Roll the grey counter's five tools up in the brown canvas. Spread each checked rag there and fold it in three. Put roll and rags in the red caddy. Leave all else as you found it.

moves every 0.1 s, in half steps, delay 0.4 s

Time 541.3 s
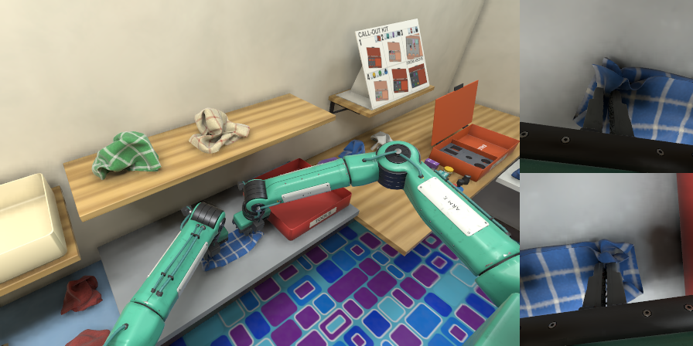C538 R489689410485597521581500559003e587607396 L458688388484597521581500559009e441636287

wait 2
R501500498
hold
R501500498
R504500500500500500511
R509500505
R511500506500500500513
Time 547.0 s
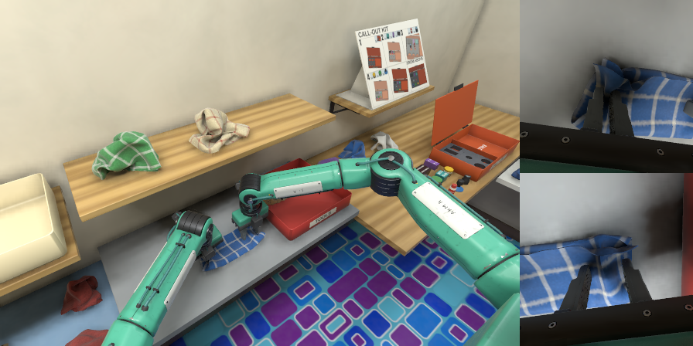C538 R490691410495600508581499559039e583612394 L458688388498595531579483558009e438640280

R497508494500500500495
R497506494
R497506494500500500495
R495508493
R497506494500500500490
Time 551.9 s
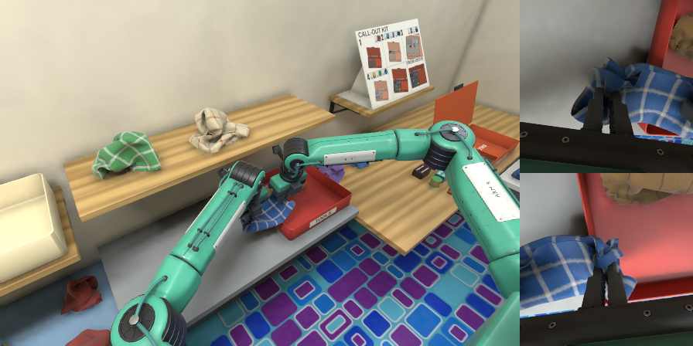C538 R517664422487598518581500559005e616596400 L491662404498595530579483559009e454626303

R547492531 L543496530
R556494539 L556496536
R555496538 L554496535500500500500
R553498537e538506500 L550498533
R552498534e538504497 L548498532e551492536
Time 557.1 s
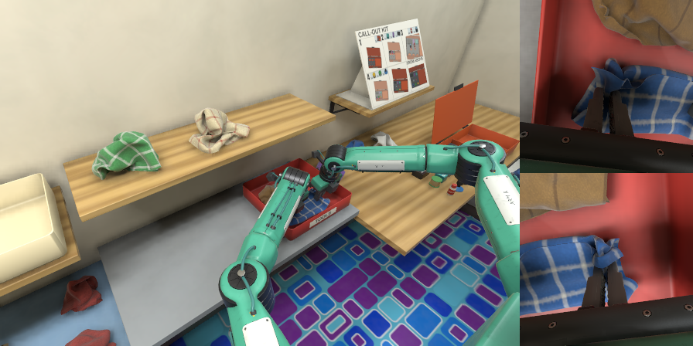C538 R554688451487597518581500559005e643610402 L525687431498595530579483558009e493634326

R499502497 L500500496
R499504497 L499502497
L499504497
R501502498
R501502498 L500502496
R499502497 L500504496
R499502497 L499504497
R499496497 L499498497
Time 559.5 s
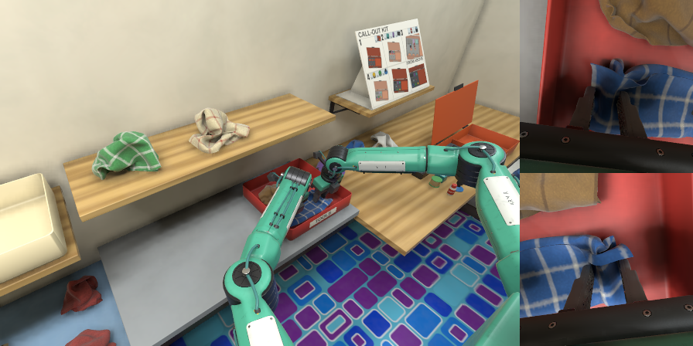C538 R556690453486597519581500559033e645612402 L524688430493596526580490559029e496634327

R505498503500500500507 L497498494495500504505
R505498503 L497498494495500504500
R506496501 L497498494497500505500
L497500494498500504500
L498498495
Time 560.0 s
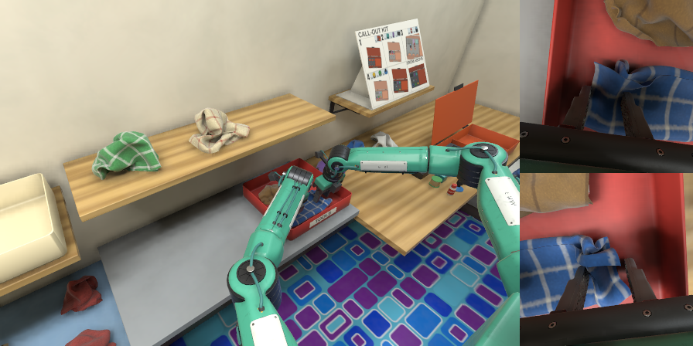C538 R558690454486597518581500559053e646612402 L522688429488597523581496559044e498633328

R499498497
hold
hold
hold
L500500496
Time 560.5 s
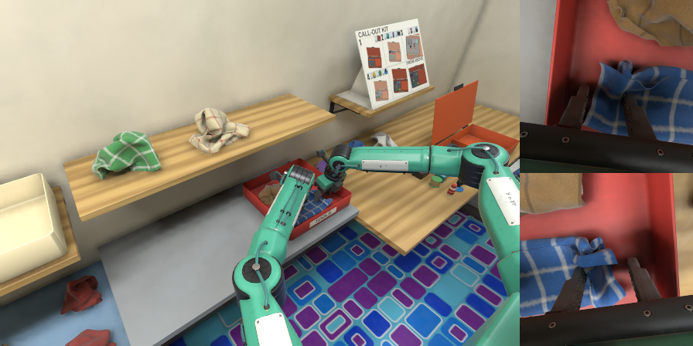C538 R559690455486597518581501559053e646612402 L522688428485597521581500559044e500633328

hold
L497500496
hold
L499500497
hold
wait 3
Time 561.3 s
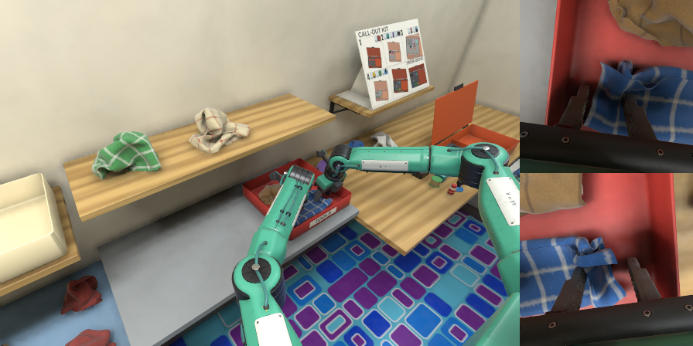C538 R559690455486597518581501559053e646612402 L522688428485597521581500559044e500633328

R502498501500500500496
R504496502500500500491
R506496501
R506496501500500500496
R505498503
R505498503501502498495
R506498501
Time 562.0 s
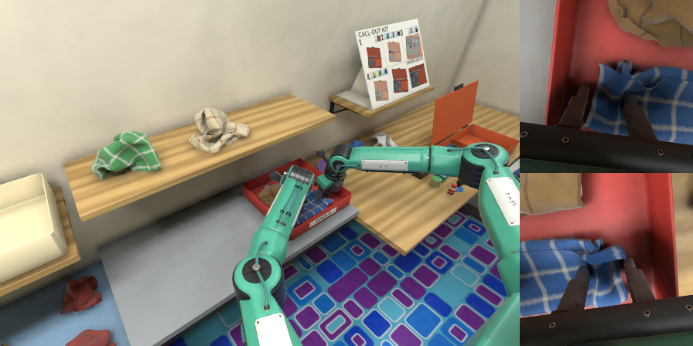C538 R559690455486597518581501559044e646612402 L522688429485597521581500559044e500633328

R506498501502500501496
R507498504
R509498505501500498494
R509500505
R509502505501500498495 L497500496
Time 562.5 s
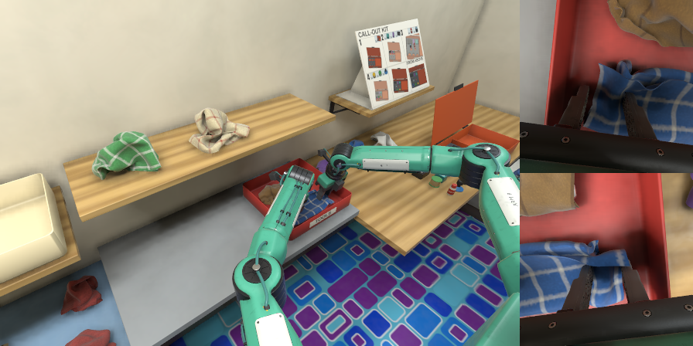C538 R561690456486597518581500559035e647612401 L522688429485597521581500559044e500633328

R510502503
R508500502
hold
R506502501
R504502500
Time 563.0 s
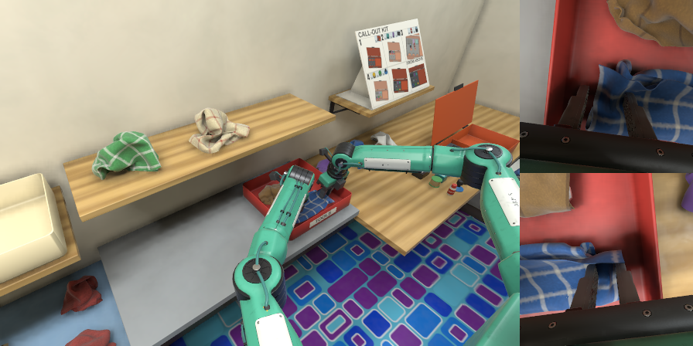C538 R562689457486597518581501559023e648613401 L522688429485597521581499559044e500633328

hold
hold
hold
R504500497
R504496497 L497494496
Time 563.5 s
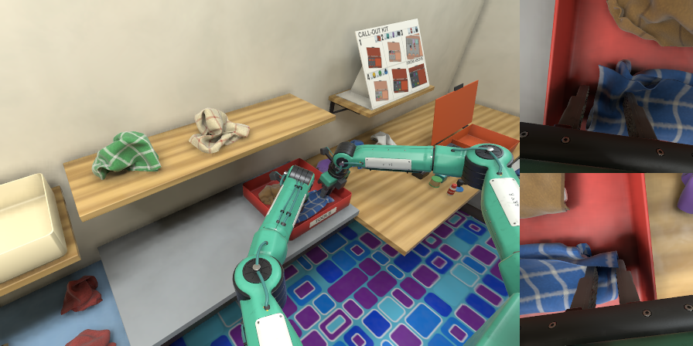C538 R563689458486597518581501559022e648613401 L522688429486597521581499559044e500633328

R501492498 L498490495
R499484497 L498484495
R498478495 L498478495
R500472491 L501472494
R500466491 L505466491
R501460489 L506458489
R501456485 L505456487
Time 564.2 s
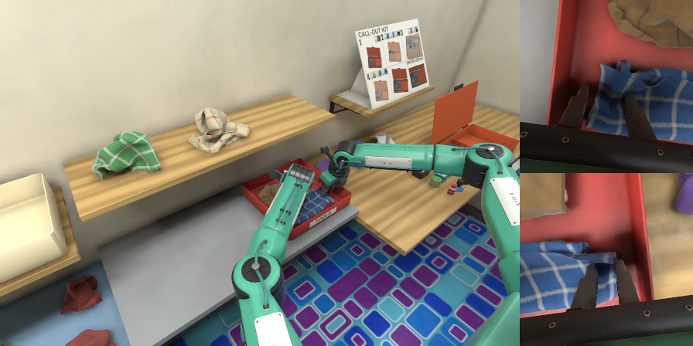C538 R563687458486597518581500559022e649612401 L522686429485597521581500559043e499632328

R504452480e507480495 L503454481
R508450477e510480494 L506452476
R510450473e515484492 L506450472
R510452472e515486492 L506454467
R509458475e513488493 L504458471
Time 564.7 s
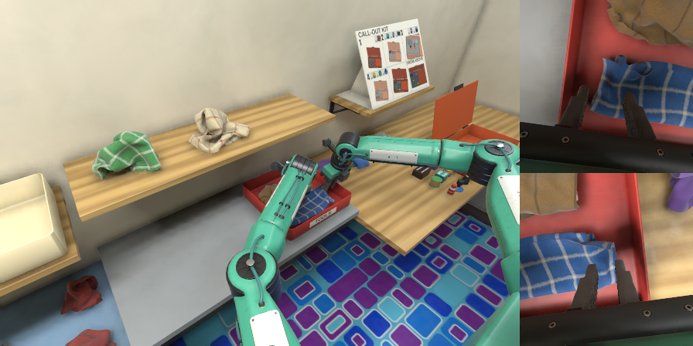C538 R563677455486597518581500559022e651609400 L523676426485597521581500559043e497628328

R509468480e510490494 L503468477
R505480487 L503480486
R502490492 L500488491
L501494494
hold
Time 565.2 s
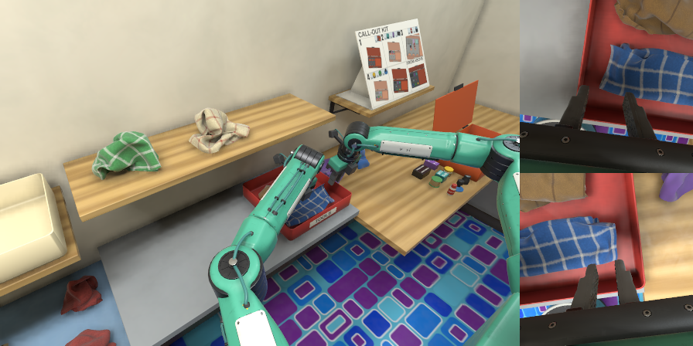C538 R566664449486597519581500559022e657603397 L525664419485597521581500559043e489622325

hold
hold
R499500497500500500487
R498506499
R498518504504500502500
R499530506505500503500
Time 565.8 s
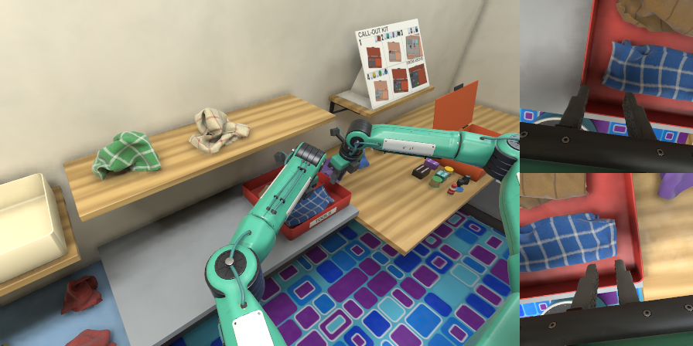C538 R567663448486597518581500559022e658603397 L525662418485597521581500559043e489621325

R498538508505500503500
R497544510504500505500
R493544512504500505500
R493542514
R490534515504500502500
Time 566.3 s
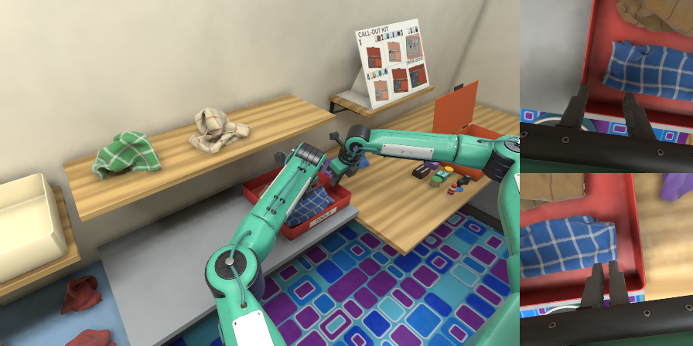C538 R566669449485597520581500559007e658604397 L525663418485597521581500559043e489621325

R487528516
R487522516
R487518516
R487514516
R485512515
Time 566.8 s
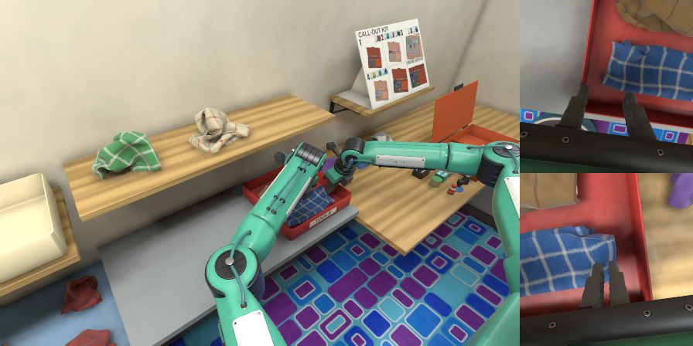C538 R564682454482596523581500559007e655610399 L525663418485597521581500559043e489621325

R485508515
R488508514e471500507
R488506514e471500507
R488504514
R489506512
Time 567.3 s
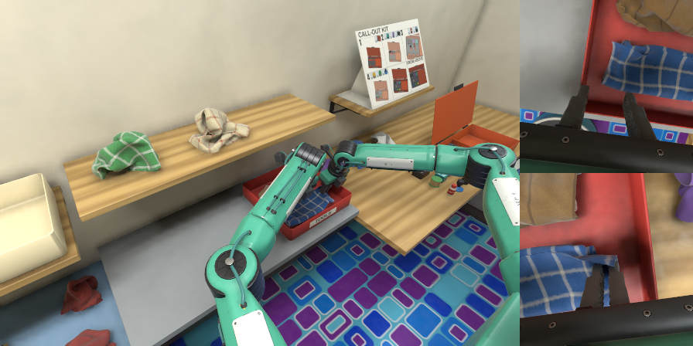C538 R560686460482596523581500559007e649612401 L525663418485597521581500559043e489621325

R489504512
R490502511
R491502509
R492498507
R494494503
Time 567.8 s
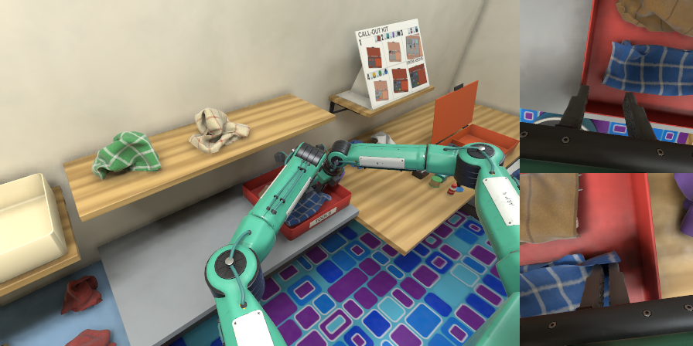C538 R557689464482596523581500559007e644613402 L525663418485597521581500559043e489621325

R496488503
R498482499
R498476495
R500470491
R504464488
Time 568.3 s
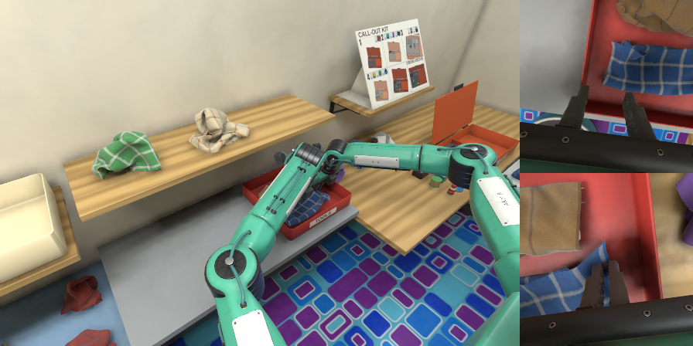C538 R555689466482596523581500559007e640613403 L525663418485597521581500559043e489621325

R507458483
R508454477
R508454472
R511454467
R514454465
